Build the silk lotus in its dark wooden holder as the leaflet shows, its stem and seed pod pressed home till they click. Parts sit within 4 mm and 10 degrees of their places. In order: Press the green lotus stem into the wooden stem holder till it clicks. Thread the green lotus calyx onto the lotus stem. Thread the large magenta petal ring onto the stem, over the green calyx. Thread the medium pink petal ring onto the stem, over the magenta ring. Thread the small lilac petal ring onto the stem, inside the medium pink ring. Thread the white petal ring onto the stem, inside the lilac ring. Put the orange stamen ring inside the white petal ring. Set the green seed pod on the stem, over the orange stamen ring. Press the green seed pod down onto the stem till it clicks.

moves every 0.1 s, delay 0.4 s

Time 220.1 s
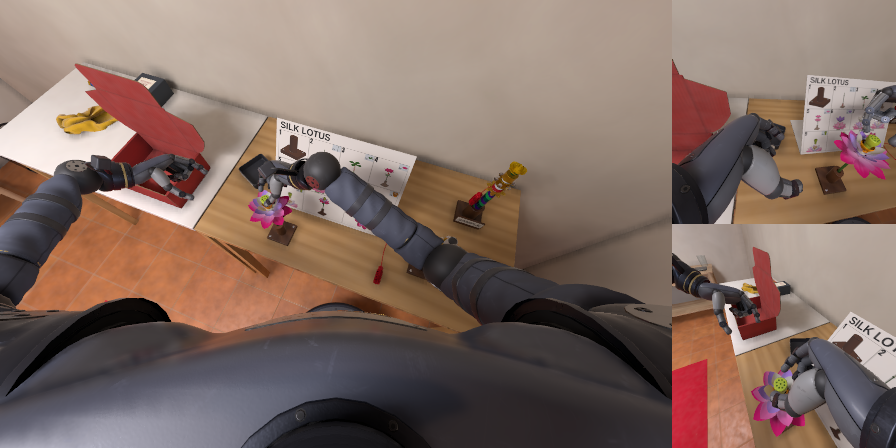C565 R451636334448581473457502590020t515522624i515571625m506544574r490540566l479539560e552617281 L402641346569571485478500402046t515495624i515412625m506456574r490460566l479461559e371587255 E500566

R500504499
hold
hold
hold
Rt500505500i500496500
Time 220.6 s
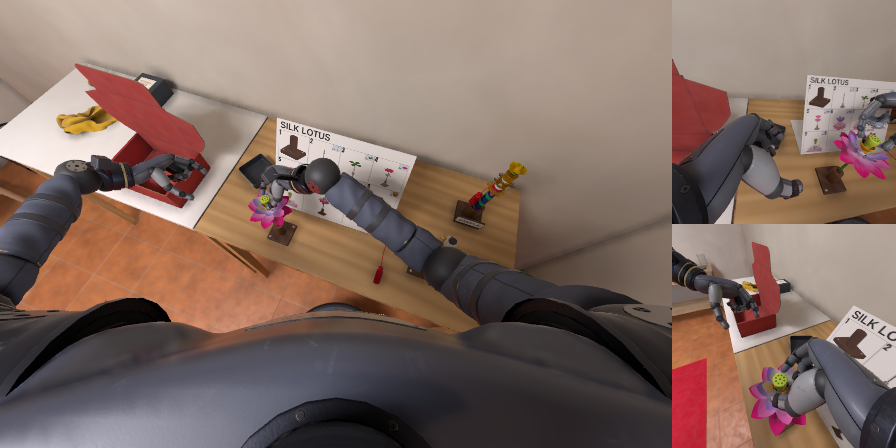C565 R450640334448581473457502590020t515522624i515571625m506544574r490540566l479539560e552618280 L402641346569571485478500402046t515495624i515412625m506456574r490460566l479461559e371587255 E500566

hold
Rt500505500i500496500
Rt500504500i500496500
Rt500504500i500496500
Rt500504500i500496500
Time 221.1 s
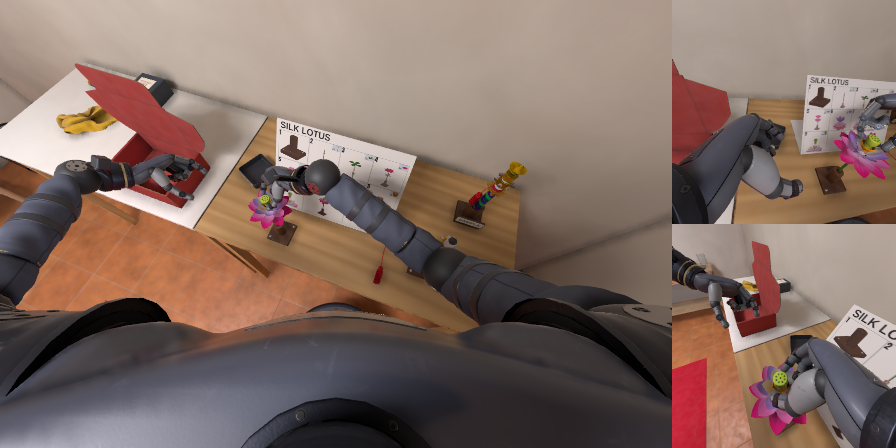C565 R451641334448581473457502590018t515524624i515570625m506544574r490540566l479539560e552618280 L402641346569571485478500402046t515495624i515412625m506456574r490460566l479461559e371587255 E500566

Rt500501500i500499500r500500499
Rm500500499l500500499
R500499500t500501499m500500498r500500498l500500498
R501498500t500503499i500496499
R501497500m500500498
R500496500r500501499
R500496500
hold
